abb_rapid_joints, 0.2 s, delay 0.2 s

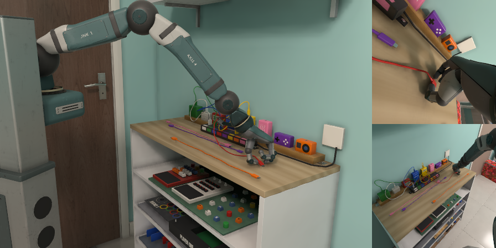R joints 69 63 77 1 -21, 315 -646 -1, -18 -14 -97, 61 -79 0, 9, tips 18 30 106, 18 64 108, 6 44 74. Torso joints 712. Base. Camera -671 -816 376, 89 39 -24, 41 -91 1
MoveAbsJ [68.6,63.5,76.8,0.7,-20.9], vmax, fine, tool0;
g_MoveTo 9.3;
Set_thumb [17.6,29.8,106.2];
Set_index [17.8,64.4,107.7];
Set_middle [6.2,43.7,74.0];
Set_torso [712.2];
Set_base [0.0,0.0,0.0];

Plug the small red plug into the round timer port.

g_MoveTo 0.8;
Set_thumb [17.6,34.8,106.2];
Set_index [18.9,56.3,107.9];
Set_middle [6.7,43.9,74.0];
